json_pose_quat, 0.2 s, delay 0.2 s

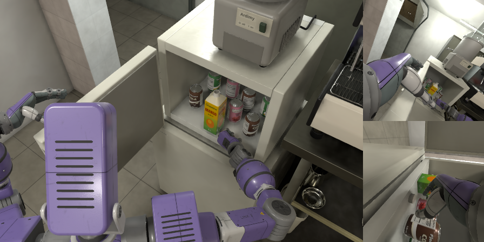R 566 -487 50, 63 -57 -53, 67 74 0, 31, tips 15 15 124, 16 79 126, 6 44 74, -10 40 66. L 453 107 474, -4 -94 -35, -98 10 -16, 96, tips 15 12 123, 21 -106 124, 4 -106 125, -13 -107 122. Camera -209 -175 1155, 63 -7 -77, -15 -99 -3
{"right": {"position": [0.566, -0.487, 0.050], "rotation": [0.453, 0.313, 0.816, -0.173], "gripper": 0.031, "thumb": [0.015, 0.015, 0.124], "index": [0.016, 0.079, 0.126], "middle": [0.006, 0.044, 0.074], "ring": [-0.010, 0.040, 0.066]}, "left": {"position": [0.453, 0.107, 0.474], "rotation": [0.377, 0.514, -0.639, 0.430], "gripper": 0.096, "thumb": [0.015, 0.012, 0.123], "index": [0.021, -0.106, 0.124], "middle": [0.004, -0.106, 0.125], "ring": [-0.013, -0.107, 0.122]}}

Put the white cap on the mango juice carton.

{"right": {"position": [0.568, -0.491, 0.050], "rotation": [0.426, 0.339, 0.820, -0.177], "thumb": [0.015, 0.015, 0.125]}}
